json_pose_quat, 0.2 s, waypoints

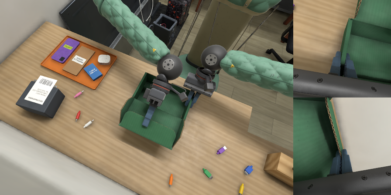R 863 -57 118, 88 11 -45, 45 6 89, 2. L 678 46 51, 54 6 -84, 12 -99 0, 9. Base. Camera 1015 1 677, -38 -17 -91, -52 85 6
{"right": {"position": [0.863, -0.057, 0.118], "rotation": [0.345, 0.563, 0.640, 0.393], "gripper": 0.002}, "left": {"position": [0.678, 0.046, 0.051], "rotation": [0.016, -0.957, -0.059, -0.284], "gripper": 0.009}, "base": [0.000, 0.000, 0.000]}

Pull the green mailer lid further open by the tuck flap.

{"right": {"position": [0.819, -0.061, 0.198], "rotation": [0.339, 0.564, 0.644, 0.391], "gripper": 0.000}, "left": {"position": [0.678, 0.047, 0.047], "rotation": [0.015, -0.957, -0.059, -0.282], "gripper": 0.000}, "base": [0.000, 0.000, 0.001]}
